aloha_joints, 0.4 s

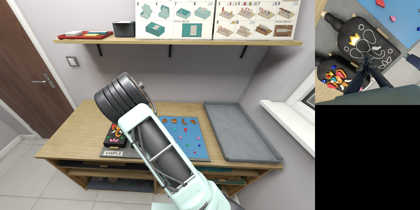R joints -55 49 -35 91 35 51 43, 496 284 98, -1 1 -100, -59 -81 0, 0. Torso joints 388. Base. Camera 4 139 734, 77 4 -64, 5 -100 0
[-0.959, 0.861, -0.613, 1.586, 0.606, 0.895, 0.746, 0.00, 0.388, 0.000, 0.000, 0.000]

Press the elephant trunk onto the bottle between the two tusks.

[-0.925, 0.825, -0.663, 1.588, 0.603, 0.946, 0.725, 0.29, 0.386, 0.000, 0.000, 0.000]
